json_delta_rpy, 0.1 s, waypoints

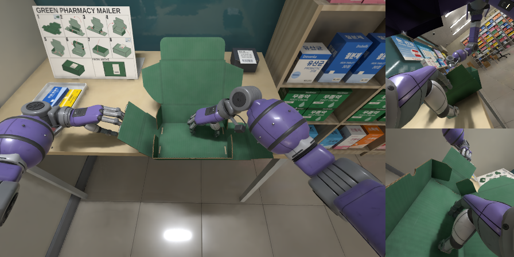R 505 -45 17, 5 0 -100, 21 98 1, 68, tips 15 4 124, 21 86 125, 4 88 125, -13 89 122. L 478 249 78, 6 -65 -76, -8 75 -65, 47, tips 15 -16 125, 21 -78 126, 4 -77 125, -12 -79 122. Base. Head 0 54. Camera 140 0 546, 59 0 -81, 0 -100 0

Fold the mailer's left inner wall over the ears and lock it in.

{"right": {"position": {"x": -2.5, "y": -3.4, "z": -13.7}, "rotation": {"roll": -0.4, "pitch": 0.3, "yaw": 0.0}, "grip": 0.70, "thumb": {"thumb_x": -0.1, "thumb_y": 1.7, "thumb_z": 0.3}, "index": {"index_x": 0.0, "index_y": 3.0, "index_z": 0.1}, "middle": {"middle_x": 0.0, "middle_y": 0.7, "middle_z": 0.1}, "ring": {"ring_x": -0.2, "ring_y": 0.8, "ring_z": 0.0}}, "left": {"position": {"x": -0.1, "y": -30.0, "z": 0.0}, "rotation": {"roll": -0.2, "pitch": 0.0, "yaw": 0.1}, "thumb": {"thumb_x": 0.2, "thumb_y": 0.2, "thumb_z": 0.0}, "index": {"index_x": -0.1, "index_y": -0.7, "index_z": -0.1}, "middle": {"middle_x": -0.1, "middle_y": -1.3, "middle_z": -0.1}, "ring": {"ring_x": 0.0, "ring_y": -0.7, "ring_z": 0.0}}, "base": {"forward": 0.0, "left": -0.7, "turn_left": 0.0}, "head": {"pan": 0.1, "tilt": 0.0}}
